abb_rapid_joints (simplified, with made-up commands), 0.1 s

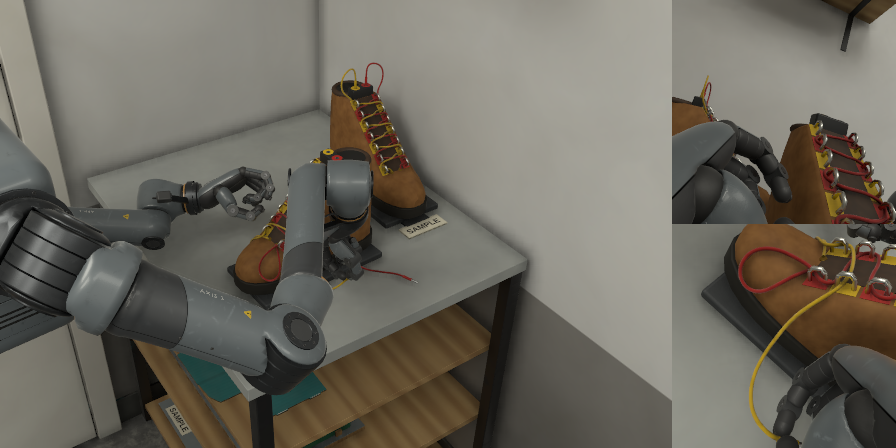R joints 43 36 -45 94 57 -81 -38, 594 -116 61, 14 -39 -91, 10 92 -38, 0, tips 17 37 107, 24 52 109, 6 45 64, -14 43 56. L joints -1 33 -31 100 7 14 72, 570 100 112, 39 -86 -31, -82 -17 -55, 3, tips 17 -32 107, 25 -60 109, 6 -44 75, -13 -40 67. Torso joints 663. Base. Camera -100 -944 951, 51 64 -58, 78 -62 0
T_ROB_R: MoveAbsJ [43.1,35.6,-45.2,93.6,56.6,-81.0,-38.4], v10, fine, tool0;
T_ROB_R: g_MoveTo 0.0;
T_ROB_R: Set_thumb [16.7,37.4,107.1];
T_ROB_R: Set_index [24.3,51.6,109.2];
T_ROB_R: Set_middle [5.6,44.7,63.5];
T_ROB_R: Set_ring [-13.5,42.7,56.3];
T_ROB_L: MoveAbsJ [-1.0,33.4,-30.6,99.9,6.9,14.1,72.0], v10, fine, tool0;
T_ROB_L: g_MoveTo 3.0;
T_ROB_L: Set_thumb [17.4,-32.3,107.4];
T_ROB_L: Set_index [25.1,-60.2,109.0];
T_ROB_L: Set_middle [5.6,-43.5,75.2];
T_ROB_L: Set_ring [-13.1,-39.9,67.0];
Set_torso [663.5];
Set_base [0.0,0.0,0.0];

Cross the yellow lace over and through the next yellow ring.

T_ROB_R: MoveAbsJ [46.5,36.5,-46.8,93.6,62.5,-84.5,-53.2], v150, fine, tool0;
T_ROB_R: Set_thumb [18.1,42.8,104.4];
T_ROB_R: Set_index [24.4,44.8,104.8];
T_ROB_R: Set_ring [-13.4,42.7,56.2];
T_ROB_L: g_MoveTo 3.5;
T_ROB_L: Set_thumb [16.7,-31.6,107.6];
T_ROB_L: Set_index [24.9,-59.6,108.9];
T_ROB_L: Set_middle [5.6,-43.5,75.3];
T_ROB_L: Set_ring [-13.5,-40.4,66.2];
